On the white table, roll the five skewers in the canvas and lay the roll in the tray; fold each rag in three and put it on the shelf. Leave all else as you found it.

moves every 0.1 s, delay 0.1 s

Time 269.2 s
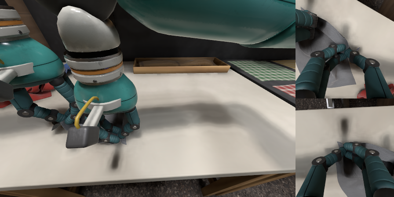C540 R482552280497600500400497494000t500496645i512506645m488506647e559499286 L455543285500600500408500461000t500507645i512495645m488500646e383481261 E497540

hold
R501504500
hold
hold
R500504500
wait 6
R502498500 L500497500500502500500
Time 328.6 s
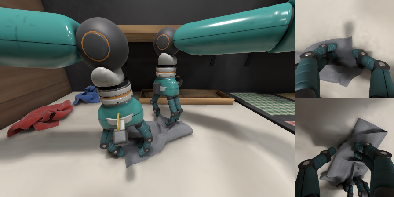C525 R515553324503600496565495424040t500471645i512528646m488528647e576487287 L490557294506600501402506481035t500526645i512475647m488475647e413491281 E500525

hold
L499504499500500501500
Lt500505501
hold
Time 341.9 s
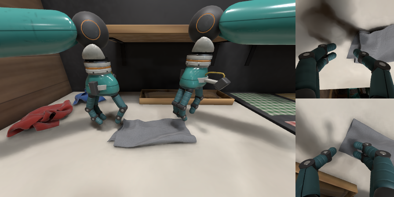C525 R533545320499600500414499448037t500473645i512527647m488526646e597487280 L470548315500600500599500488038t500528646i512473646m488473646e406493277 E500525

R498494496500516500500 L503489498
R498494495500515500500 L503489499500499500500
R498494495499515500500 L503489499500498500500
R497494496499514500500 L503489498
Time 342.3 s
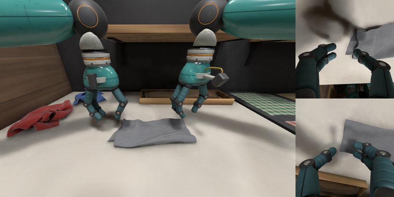C525 R532542318499600500405499470037t500473645i512527647m488526646e597487280 L471543314500600500600500490038t500528646i512473646m488473646e406491277 E500525

R498495497500511500500 L502492499500499500500
R499496498500508500500 L501495499500499500500
hold
hold
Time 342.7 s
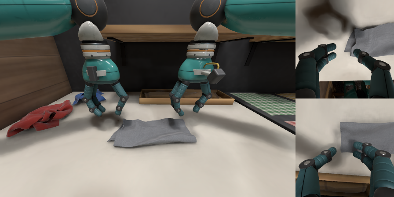C525 R531540317499600500401499485037t500473645i512527647m488526646e597487280 L472540314500600500600500492038t500528646i512473646m488473646e406490278 E500525

L500500501
hold
R499500500 L501500500
R498502500501501500500 L504502499500499500500
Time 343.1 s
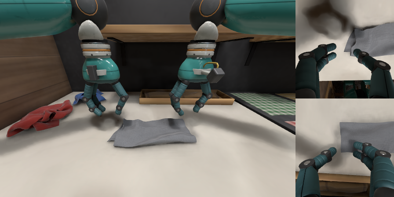C525 R531540317499600500401499485037t500473645i512527647m488526646e597487280 L472540314500600500600500492038t500528646i512473646m488473646e407490278 E500525

R496505500 L509505500500498500500
R493509499501502500500 L516509500501497500500
R491511500502503500500 L522511499502496500500
R490512500502503500500 L524512499503495500500
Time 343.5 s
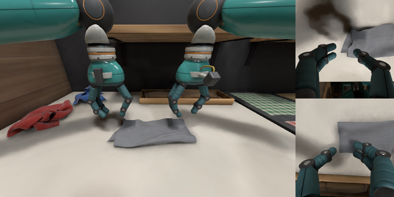C525 R529540316499600501401500488037t500473645i512527647m488526646e595487279 L477540314500600501600500495038t500528646i512473646m488473646e412490280 E500525

R490513499502502500500 L524513500503494500500
R490515499502502501500 L520514500502494500500
R491515500503502502500e497506500 L515515499502495500500
R493514500 L511515499503496500500
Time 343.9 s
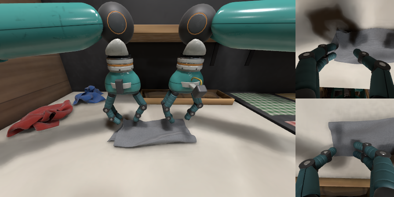C525 R524549316498600505400499491037t500473645i512527647m488526646e593492280 L487549314499600505600501505038t500528646i512473646m488473646e419496281 E500525

R495512500 L507513499502497500500
R498511500501500500500 L503510500
R500510500 L501509500e500501499
R500509500 L500509500
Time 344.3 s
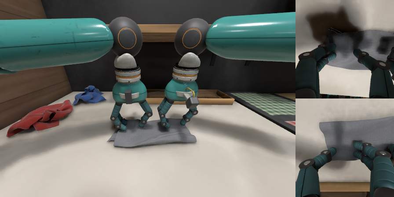C525 R523554316498600507400499492037t500473645i512527647m488526646e592495280 L489554314499600507600501508038t500528646i512473646m488473646e421499281 E500525

R500508500 L500508500
R500507500 L500507500
R500504500 L500504500
R500502500 L500502500
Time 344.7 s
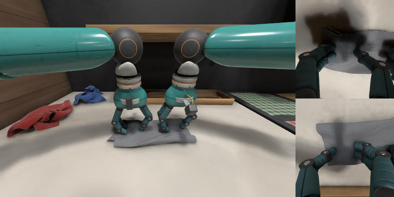C525 R523557316498600507400499492037t500473645i512527647m488526646e592496279 L489557314499600507600501508038t500528646i512473646m488474646e421500280 E500525

L500502500
Ri500499500
Lm500500501
Rt500499501
Rt500504500i500495500m500496500 Lt500495500i500504500m500504501
R500503500 L500503500
Rt500505500i500495500m500496500 L500504500t500495500i500504500m500505500
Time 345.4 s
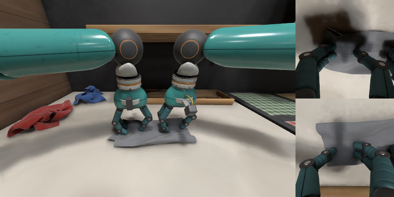C525 R523557317498600507400499492032t500475645i512524647m488523646e591496280 L489557314499600507600501508032t500524646i512476646m488475647e421500280 E500525

R499504500t500505500i500495500m500496500 L501504500t500495500i500504500m500505500
R498504500i500495500m500496500 L503504500t500495500i500504500m500505500
R498503500t500504500i500495500m500496500 Lt500494499i500504500
R498503500t500504500i500495500m500496500 L503504500t500494499i500504500m500499500
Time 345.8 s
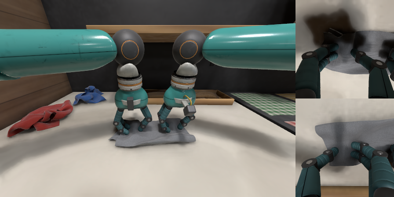C525 R522555316498600507400499492026t500478645i512521647m488520646e591494279 L490555313499600507600501507025t500521646i512480646m488478646e422498280 E500525

R497504500t500505500i500494500m500496501 L503503501t500494500i500504501
R497504500t500505500i500494500m500496501 L503503501i500504500
R497504500t500499500i500494500m500495500 Lt500495500i500505500m500499501
R498504500t500498500i500494500m500494500 L502503501t500494500i500506500m500499501
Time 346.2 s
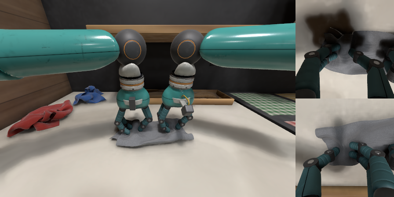C525 R521557317498600507400499492019t500479646i512516647m488514647e590496280 L491557314499600507600501508019t500515646i512483647m488476646e423500281 E500525

R498504500i500494500m500494500 L503503501t500494500i500506500
R498504500i500494500m500495500 L503504500t500494499i500507499
R498504500i500494500m500494500 L503504500t500493499i500503498
R498504500i500493500m500494500 Lt500493499
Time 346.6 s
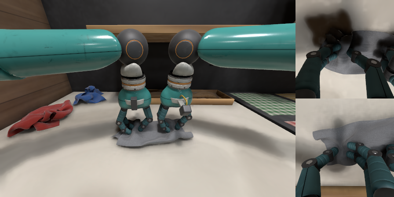C525 R519555316498600507400499492016t500477646i512511647m488508647e589494280 L492555314499600507600501507014t500510646i512484647m488475646e424498281 E500525

Rt500501500m500494500 L501504501i500502499
Ri500498499m500494499 Lt500493497i500508498m500505500
Rt500503499i500496498m500497498 Lt500484492i500516495m500513497
Rt500514495i500489495m500491495 Lt500476486i500523491m500520494
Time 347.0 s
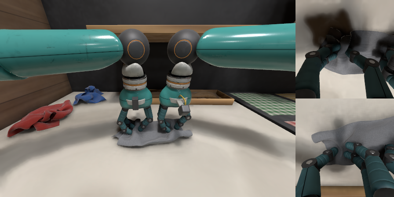C525 R519555316498600507400499492011t500478645i512509647m488503646e588494280 L493555314499600507600501507008t500507645i512486647m488479645e424498281 E500525

Rt500522491i500482492m500486492 Lt500476485i500522490m500519493
Rt500524489i500480490m500483491 L499503500m500516495
Rt500518491 Lt500478487i500520491m500513496
R502502500500500500500i500484492 Lt500479487
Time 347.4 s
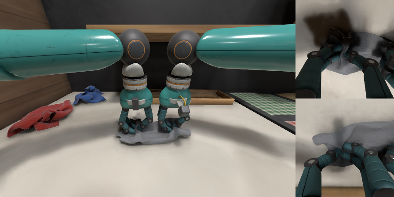C525 R519557316498600507400498492000t500486643i512503644m488500645e588497281 L493557314499600507600500507001t500504644i512488646m488485643e424500281 E500525

Rt500518491
hold
R502501500
R502500500 L498502501
R502498500500501499500 L498500501500500500500
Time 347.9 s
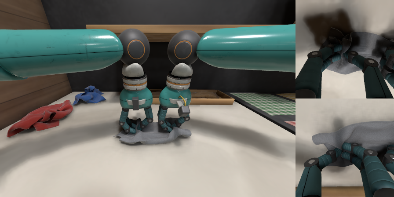C525 R519557316497600507400498492000t500486643i512502645m488500645e589497280 L493557314499600507600500508000t500504643i512488646m488486643e424500281 E500525

R502495500 L497497501i500520491
R502493500500501499500 L497494501500501500500t500480488m500509497
R501492500 L498492501
R501490499500501499500 L498490501500501500500t500480488
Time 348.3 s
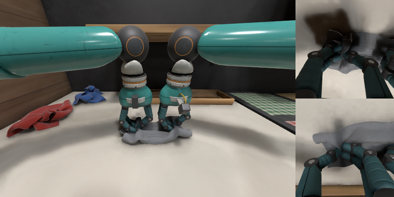C525 R519555316498600507400499493000t500486643i512502644m488500645e589495281 L493555314500600507600499506000t500503643i512488646m488488643e424499281 E500525

R502487499 L498487500501501500500
R501484498501501499500 L497484500
R501483498501502499500 L497482500501501501500
R501482499501502499500 L497481500501502501500t500480488
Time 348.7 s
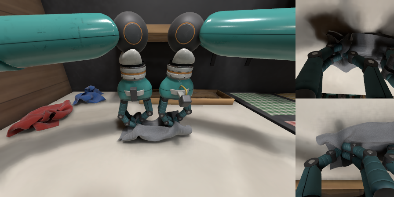C525 R519549315499600508400499495000t500486643i512501644m488500645e589492282 L493549314501600508600499505000t500503643i512488646m488488643e423496282 E500525

R501481499 L497481500
R501483498501501500500 L497483500501501501500e497488503
R501487499 L498488501
R502492499501501499500 L498492501501500500500
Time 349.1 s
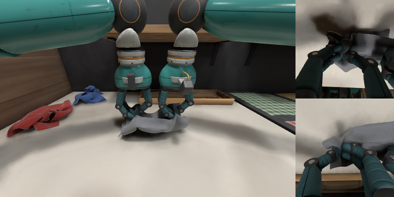C525 R518540315498599510400499497000t500486643i512501644m488500645e589489282 L492540314500599510600500503000t500503643i512488646m488488643e422492283 E500525

R502497500
R502499500 L498499500
hold
L498500500500500501500
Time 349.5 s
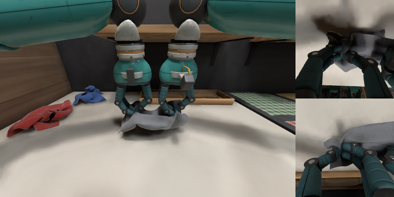C525 R518537314499599511400499498000t500486643i512502644m488500645e589486282 L492537313500599510600499502000t500503643i512488646m488488643e422489283 E500525

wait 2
L498500501
hold
R502499500 L498498500
R501495498501501500500 L498495500501501501500
R501490496503502500500 L498489499503502501500
R501483493505504500500 L497482497506504501500
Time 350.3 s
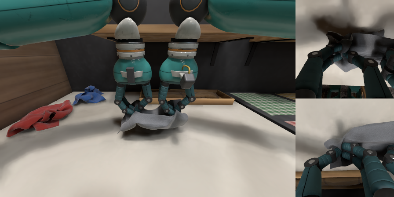C525 R518538314499599512400499498000t500486643i512501644m488500645e590488283 L492538314500599512600500501000t500503643i512488646m488488643e422490283 E500525

R500478491507505500500 L497476497507505501500
R500476491507505500500 L497474497507505501500
R499474492506505500500 L497473497506504501500
R499472494506504500500 L496472498506503502500
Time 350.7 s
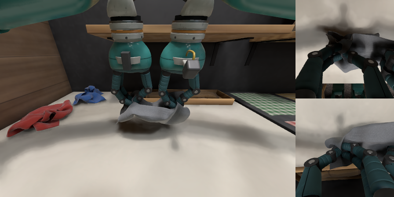C525 R518527310499597522400497506000t500486643i512501644m488500645e591484283 L492526312501597522600501494000t500503643i512488646m488488643e419485284 E500525

R499471495505503500500e502473504 L496470498505503502500
R499470496504502500500e502467503 L497468498504502501500e498479503
R499468497504502500500e500469502 L496467499504502501500
R499468497503502500500m500484491e500467501 L496466500504502501500e497472501
